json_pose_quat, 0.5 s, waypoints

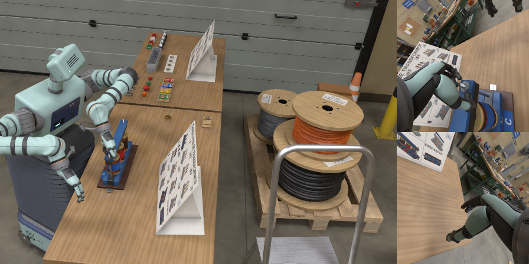R 562 -381 972, 0 0 -100, 97 -26 0, 66, tips 12 0 105, 18 79 106, 3 79 105. L 536 -147 978, 0 0 -100, -94 34 0, 22, tips 14 -16 91, 13 -64 91, 5 -37 62. Base. Camera 1469 -1170 2085, -37 73 -58, 87 49 6
{"right": {"position": [0.562, -0.381, 0.972], "rotation": [0.001, 0.794, 0.608, 0.000], "gripper": 0.066, "thumb": [0.012, 0.000, 0.105], "index": [0.018, 0.079, 0.106], "middle": [0.003, 0.079, 0.105]}, "left": {"position": [0.536, -0.147, 0.978], "rotation": [0.000, -0.575, 0.818, -0.001], "gripper": 0.022, "thumb": [0.014, -0.016, 0.091], "index": [0.013, -0.064, 0.091], "middle": [0.005, -0.037, 0.062]}, "base": [0.000, 0.000, 0.000]}

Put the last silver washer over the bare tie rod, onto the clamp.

{"right": {"thumb": [0.012, 0.001, 0.105], "index": [0.018, 0.078, 0.106]}, "left": {"position": [0.537, -0.135, 0.998], "thumb": [0.014, -0.016, 0.090], "index": [0.014, -0.063, 0.091], "middle": [0.005, -0.037, 0.063]}}
